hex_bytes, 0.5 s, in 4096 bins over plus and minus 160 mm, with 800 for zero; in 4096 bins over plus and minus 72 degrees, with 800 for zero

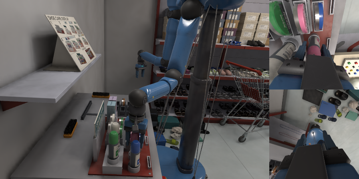R 78 495 1723, -1 100 0, 78 1 62, 59. L 28 512 680, 0 100 0, 97 0 -25, 52. Base. Camera 1421, 2 35 94, 100 -5 0

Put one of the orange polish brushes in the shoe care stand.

8008008008008008005DF80080365A800800800713800800800
